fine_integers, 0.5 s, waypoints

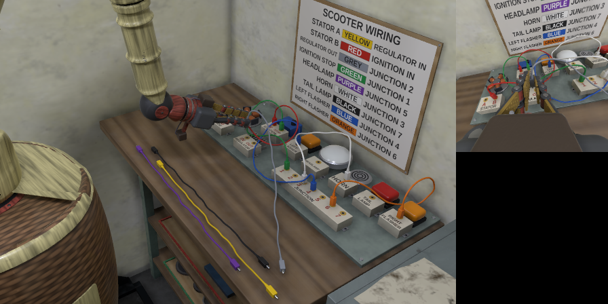R 80 -714 131, -23 -88 -42, -94 31 -12, 11. Base. Camera -707 133 806, 58 -59 -56, -71 -71 0
8044,-71446,13141,11838,-17704,8985,1088,0,0,0

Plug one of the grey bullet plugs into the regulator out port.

7112,-73588,10648,12380,-15680,9376,0,-2,2,0
